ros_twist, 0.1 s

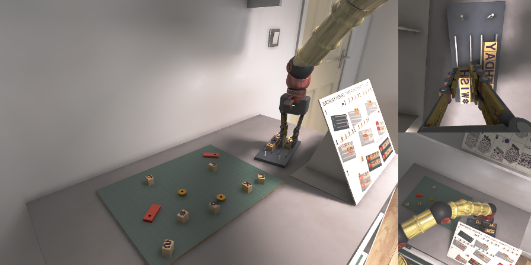R 571 -501 44, 0 0 -100, 99 10 0, 23. Base. Camera 307 345 445, 59 -70 -40, -77 -64 -1

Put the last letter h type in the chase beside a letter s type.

twist: {linear: {x: 0.000, y: 0.000, z: 0.000}, angular: {x: 0.02, y: 0.01, z: 0.00}}
gripper: {position: 0.034}
cmd_vel: {linear: {x: 0.000, y: 0.000}, angular: {z: 0.00}}
